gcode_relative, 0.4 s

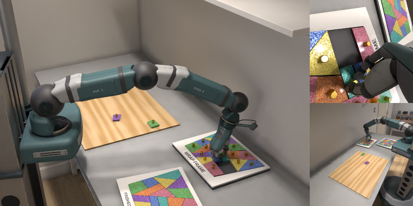R 669 8 29, 12 38 -92, -80 -50 -32, 4, tips 20 23 126, 20 44 117, 5 40 64. Base. Camera 302 -1335 985, 8 88 -46, 99 -11 -4

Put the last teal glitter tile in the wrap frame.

G91 G1 X-0.9 Y0.9 Z-0.8 A0.0 B0.0 C0.0 S0.0
